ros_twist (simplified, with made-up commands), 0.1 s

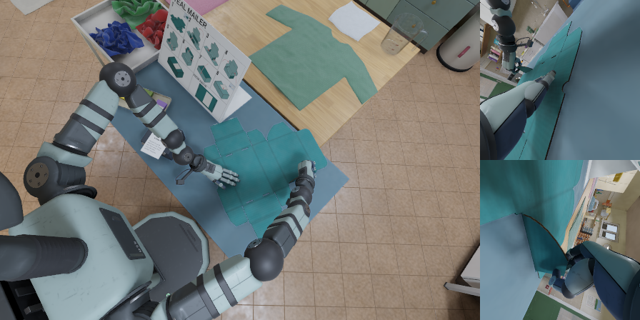R 749 -154 904, 72 -27 -64, 35 94 0, 0, tips 14 30 90, 16 42 92, 5 37 58, -8 34 52. L 436 54 841, 6 -6 -100, -63 78 -8, 27, tips 47 -87 63, 23 -122 80, 4 -132 81, -15 -123 80. Base. Camera 310 -179 1814, 25 23 -94, 79 -61 6

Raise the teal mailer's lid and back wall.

right_twist: {linear: {x: 0.000, y: 0.000, z: 0.000}, angular: {x: 0.00, y: 0.00, z: 0.00}}
right_gripper: {position: 0.000}
right_thumb: {thumb_x: 0.000, thumb_y: 0.000, thumb_z: 0.000}
right_index: {index_x: 0.000, index_y: 0.000, index_z: 0.000}
right_middle: {middle_x: 0.000, middle_y: 0.000, middle_z: 0.000}
right_ring: {ring_x: 0.000, ring_y: 0.000, ring_z: 0.000}
left_twist: {linear: {x: -0.018, y: 0.017, z: -0.059}, angular: {x: 0.00, y: 0.00, z: 0.00}}
left_gripper: {position: 0.015}
left_thumb: {thumb_x: 0.000, thumb_y: 0.000, thumb_z: 0.000}
left_index: {index_x: 0.000, index_y: 0.000, index_z: 0.000}
left_middle: {middle_x: -0.003, middle_y: -0.012, middle_z: -0.010}
left_ring: {ring_x: 0.000, ring_y: 0.000, ring_z: 0.000}
cmd_vel: {linear: {x: 0.000, y: 0.000}, angular: {z: 0.00}}
